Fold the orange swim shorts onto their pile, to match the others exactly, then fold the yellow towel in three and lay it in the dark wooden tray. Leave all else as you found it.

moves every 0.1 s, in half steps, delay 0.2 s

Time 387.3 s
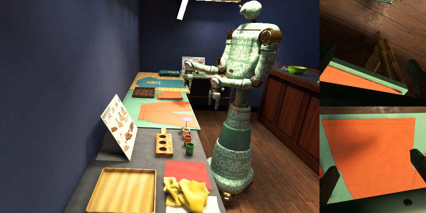C520 R572627744500600501522501402110e642579736 L616646668499600500521500402110e683583638

hold
R500486520500502500500 L491476505500502500500e489498495
R498464552501504498500 L476440513500504500500e472496494
R497450573499506497500 L467418520500506500500e459494499
R498448581500506496500 L463414523500506500500e450492499
R498448581500506496500 L464412521500506500500e442488498
R497448578500508496500 L465412519501506498500e439484503
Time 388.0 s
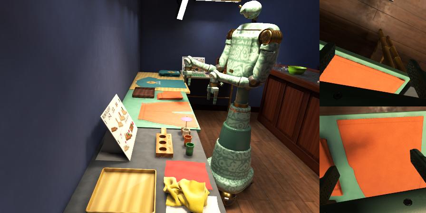C520 R571619756501600500519500402110e640580744 L611633671499600500518500402110e678582638

R498448576499508497500 L465412519501506498500e441480513
R499448579499506497500e488470613 L466412522499506497500e440476516
R500448581500506496500e491456630 L466410522498506499500e435472512
R500448581500508496500 L463410523500506500500e420462492
R499448579500508496500 L463412523502506501500e394442454
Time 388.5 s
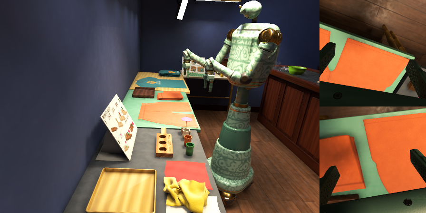C520 R570606774504600500514500401110e636575769 L603612675500600500513500401110e662578639

R498446576500506496500 L465412519500506500500e379418432
R498444576501506498500 L467412516499506497500e384400441
R500446577501506498500 L466412517502506496500e402394460
R501448580499506497500 L467412520502504496500e417390475
R499448579499506497500 L467412520501506498500e430388485
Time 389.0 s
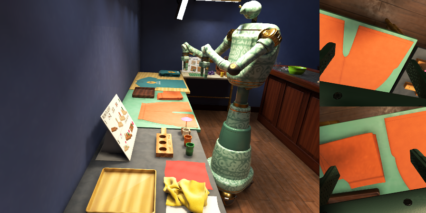C520 R570591798507600501507500400110e634561796 L592586682499600499506499400110e635560629

R500446577499508497500 L467412520503506499500e442386493
R499446574502508496500 L467412520503506499500e454390503
R500460557 L474432514e473424512
R502482525 L489470506e490470507
L499494502e498494499
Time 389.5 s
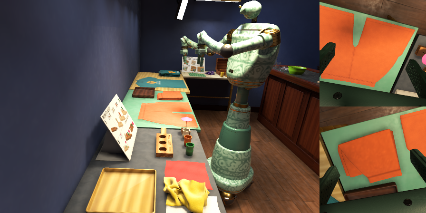C520 R569578817510599500502500400110e631545808 L584564687500600499501499400110e617530626

hold
hold
hold
B500500501
R500500500 B503499506
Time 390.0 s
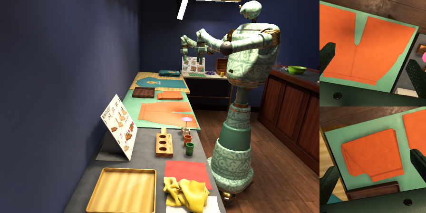C520 R569576820510599500501500400110e631543810 L583561687500600500501500400110e616526626

B507497514
B511495524
B515493534
L496500498 B518491542
B522490550
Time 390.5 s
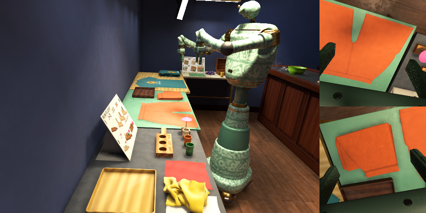C520 R559576814510599501507500400110e623543808 L579561683500600500507500400110e616526624

B525489556
B527488560
B528488563
B529488564
B529487564
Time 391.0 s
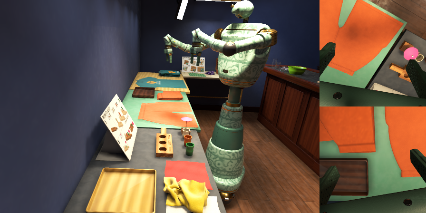C520 R522576789510599503527500404110e589543796 L569561664500600500527500404110e617526615

B528487562
B526489558
B524490553
B521490547
B518492540
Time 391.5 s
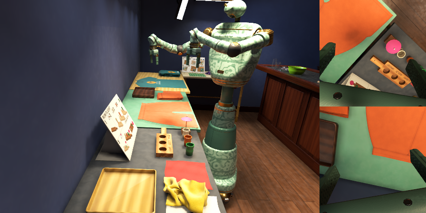C520 R488576751509599505548500412110e551543773 L562561640500600500548500412110e620526603

B514494532
B510495522
B505497512
hold
hold
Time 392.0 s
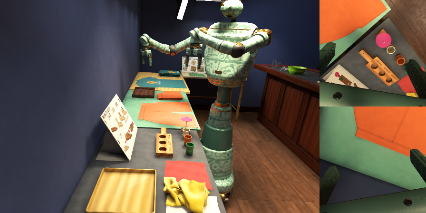C520 R474576728508599507559500419110e531543756 L561561627500600500558500419110e624526597

hold
hold
hold
R500502500 L500502500
R502506501e500508500 L502506501e502490492
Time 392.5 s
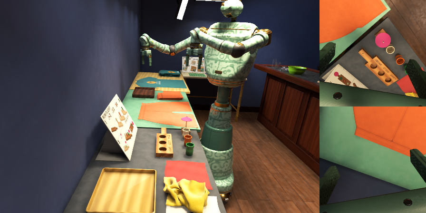C520 R474576728508599506559500419110e530543755 L561561627500600500559500419110e624526597

R502514501e499516502 L502514501e501482483
R502524501e499524502 L503524499e501490483
R500532500e499532502 L500532500e501502487
R500538500e500538500 L500538500e501510489
R500546500e501544498 L500546500e500516491
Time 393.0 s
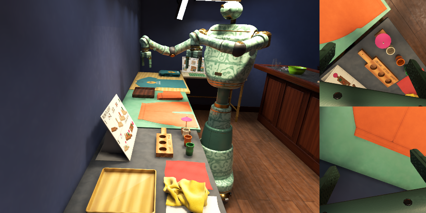C520 R474579728508599506559500419110e531547755 L561564627500600500559500419110e624524594

R500550500e502548496 L502550501e500522491
R503548499e501548498 L502548501e499526493
R503540499e500542500 L501540498e499526493
R502538501e500540500 L500538500e498526495
R500536500e497538501 L502536501e498526495
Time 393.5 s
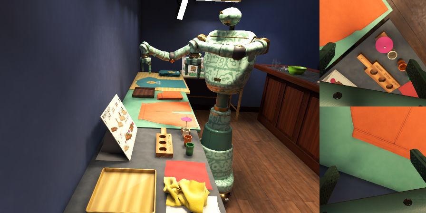C520 R474593728508599506559500419110e531559755 L561578627500600500559500419110e624529592

R500540500e497540501 L502538501e498528495
R500542500e499542502 L501540498e498530495
R502540501e499542502 L500540500e496530494
R502540501e497542501 L500542500e496530494
R500542500e498542499 L500542500e496532494
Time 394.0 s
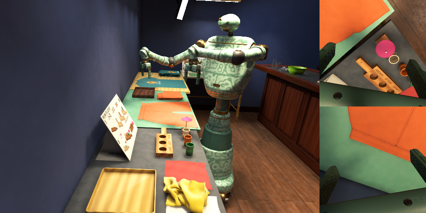C520 R474603728508599506559500419110e531570755 L561588627500600500559500419110e624536590

R500540500e498540499 L502540501e496532494
R502538501e497540501 L502538501e496530494
R502538501e497538503 L500538500e496530494
R502542501e497540501 L500540500e496532494
R500540500e498540499 L500540500e496530494
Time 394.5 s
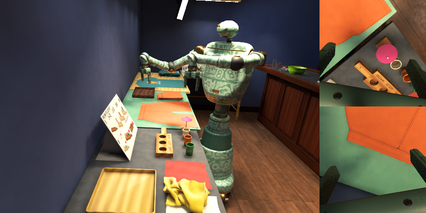C520 R474615728508599506559500419110e530581755 L561600627500600500559500419110e623545589

R500536500e497538501 L502538501e496528494
R501534498e497536503 L502536501e496528494
R502538501e497538501 L502538501e494530493
R502536501e497538501 L501536498e494528493
R502540501501500498500e498540499 L500538500e494530493
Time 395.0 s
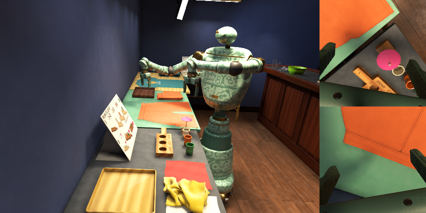C520 R474625728508599506559500419110e530592756 L561610627500600500559500419110e621553587

R500540500e497540501 L502540501e494530493
R500540500500500500500e497542501 L502540501e494530493
R500538500e498540504 L500538500e493528492
R503540499e499542502 L500540500e493528492
R502540501e499542502 L502538501e493528492
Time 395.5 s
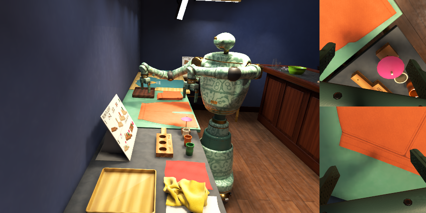C520 R474636728509599507559500419110e530603756 L561621627500600500559500419110e620561585

R500538500e498540504 L502536501e493524492
R500530500e496536505 L502532501e493520492
R502524501e498528505 L502524501e494514493
R502514501e498518504 L500514500e496504498
Re499508502 Le497494501
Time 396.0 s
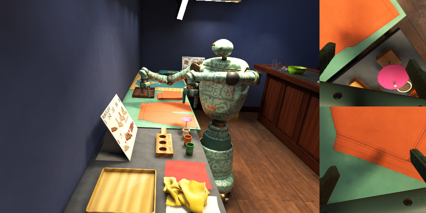C520 R474647728509599507559500419110e529614757 L561632627500600500559500419110e618568583

R502502501
hold
hold
hold
R501506465497508507493 L510512502499510502493
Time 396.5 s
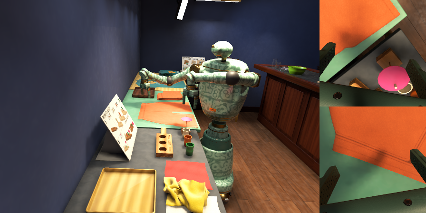C520 R474648728509599507559500419110e529616757 L561633627500600500559500419110e617568583

R498510431496516514486 L516524503498520504486
R498512418495520515500 L519530502500524504500
R500512419495520515494 L519528502500524504494
R500514419494520517500 L520528505498524504500
R499512420494520517493 L520528505498522504493
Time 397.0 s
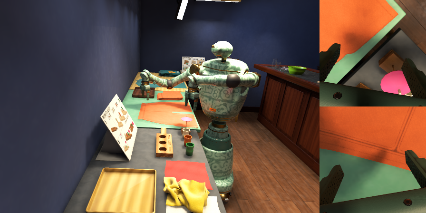C520 R473650716501600504550503414096e529622750 L564637628498600500549501413096e619571581

R498512418493518516500 L519528502499522502500
R498512418495518515493e511536432 L519528502499524502493
R499514420495520515500e514532431 L520528505498524504500
R498512422494520517494 L518528504500524504494
R499512420494518517500 L518528504500524504500
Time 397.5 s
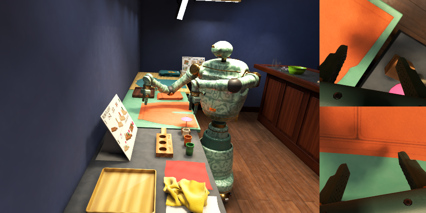C520 R473654694487599500533504406076e530633733 L569645629495600499528501404076e621578578

R500512419495518515493 L520528505498522504493
R499512420495520515500e532522416 L520526505498522504500
R498510422494520517493 L518526504499524502493
R498510422494518517500e549516402 L518528504499524502500
R501510426495518515500e555510398 L518528504500522504500
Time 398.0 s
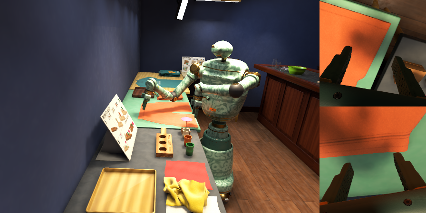C520 R472657670471596499512502401056e537640710 L574653630491600500504500400056e625585575

R501506454498512510500e538504436 L513516501
R500502485 L504504500500504500500
R499500502499500502500
hold
R502502501499500497500
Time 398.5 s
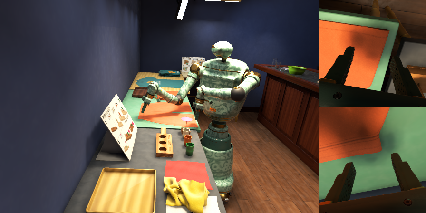C520 R472659658462593500501500400056e546642691 L577658630490599501491500400056e627591574

R498510499500500487500e490486484 L502510496
R495518498501500474497e478472472 L502522496500500500497
R494522495500498467500e465464475 L501528494
R495520496500500467500 L501528494
R495520498500500467500 L502528495
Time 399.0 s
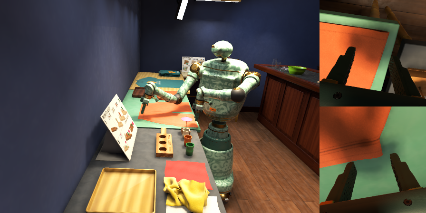C520 R471662657475597500501500400053e544639688 L577661630490599501491500400053e628592574

R495518498501500470500 L502526495
R498516499500500480500 L502522496
R500516500 L501520498
R502516501 L501516498
R502516501 L503516499
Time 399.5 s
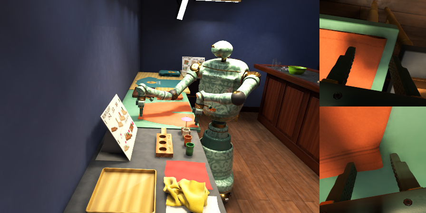C520 R470668656500600500501500400053e534629685 L577668628490599501491500400053e629598574

R500516500 L501516498
R500514500 L501516498
R500508500 L502510501
hold
hold
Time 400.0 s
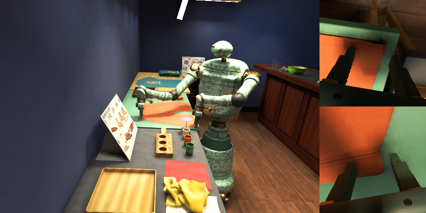C520 R470672656500600500501500400053e535630684 L577673627490599501491500400053e630601575

hold
R502500501
R502502501 L499500502
R500504500 L499504502
R497506501 L499506502
R497508501 L497508501
R499506502 L497506501
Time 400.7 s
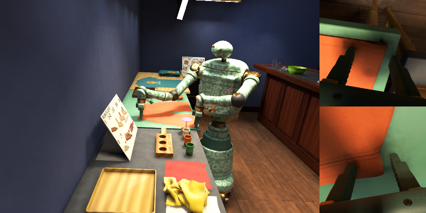C520 R470673656499600500501500400053e535630684 L577673628490599501491500400053e630602575

R500502500 L499502502
hold
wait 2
R502500501 L502500501
R502502501 L502502501
L502504501
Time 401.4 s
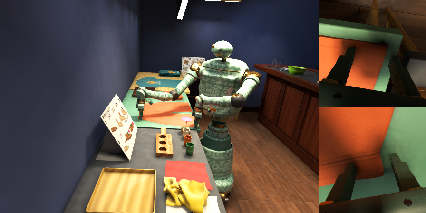C520 R469674656499600500501500400053e535630684 L577675628490599501491500400053e630602576

R500502500 L500504500
R500502500
hold
hold
R500500500
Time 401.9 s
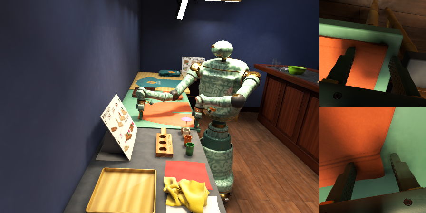C520 R469675656499600500501500400053e536630683 L577675628490599502491501400053e630603576

R500502500
R500502500
R502502501
hold
R500502500
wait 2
R499502502
R499504502
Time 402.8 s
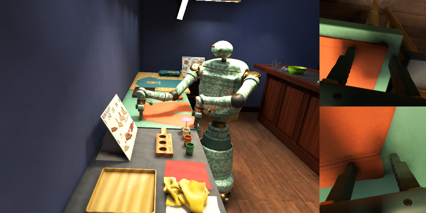C520 R469676656499600500501500400053e536630683 L577675628490599502491501400053e630603576

R500504500
R500506500
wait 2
R500506504498500499492 L500504504497500501493
R501506507498500499486 L501504507497500501486
R501504507 L501504507
R501504507500500500490 L500504504500500500490
R500504509500500500490 L501504507500500500490
